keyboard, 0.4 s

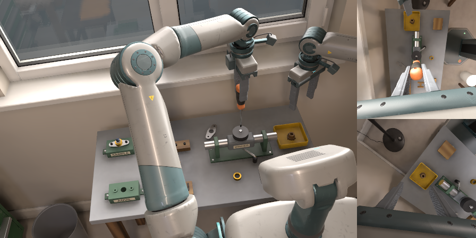R 333 967 907, 0 100 0, -82 0 -57, 78. L 107 829 831, 0 100 0, 25 0 -97, 31. Base. Camera 1151, -9 74 66, 99 11 0

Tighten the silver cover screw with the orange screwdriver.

L> a2 f15 x9
